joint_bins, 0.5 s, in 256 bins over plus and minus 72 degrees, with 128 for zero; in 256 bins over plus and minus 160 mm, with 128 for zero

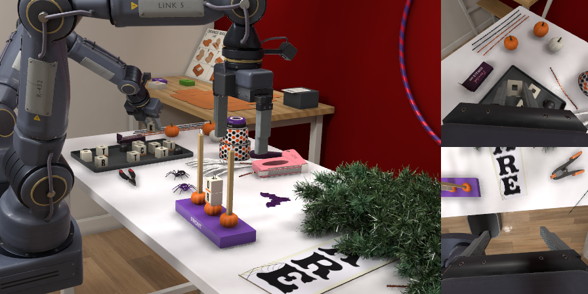R joints -3 1 -36 75 -16 93 -36, 321 -500 303, 0 0 -100, 0 -100 0, 110. L joints 24 37 12 86 -78 33 72, 628 436 83, 53 36 -77, 57 -82 1, 29. Torso joints 504. Base. Camera -254 -1316 571, 53 80 -27, 84 -54 3

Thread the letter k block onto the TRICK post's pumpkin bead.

128 128 128 128 128 128 128 255 115 113 136 150 125 136 137 55 128 128 128 128
